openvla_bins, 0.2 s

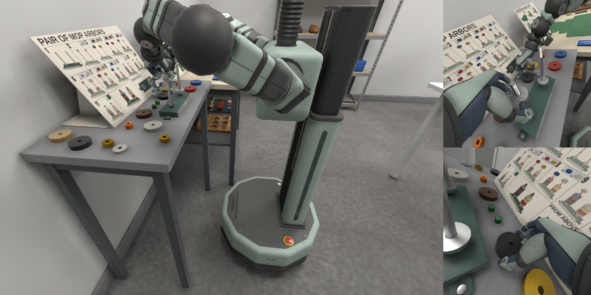R -258 -236 882, 18 95 25, -88 27 -39, 42, tips 13 1 105, 13 75 106, 5 37 62, -9 34 56. L -186 -242 690, 33 49 81, 75 38 -54, 20, tips 14 -17 90, 14 -61 91, 5 -37 57, -9 -35 50. Base. Camera 1150, 0 -82 -57

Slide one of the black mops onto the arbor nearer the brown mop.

128 130 129 128 128 128 67 128 134 128 128 125 128 128 128 128 128 128 128 128 156 147 128 128 128 15 128 128 128 128 128 128 128 128 128 128 128 128 128 128 128
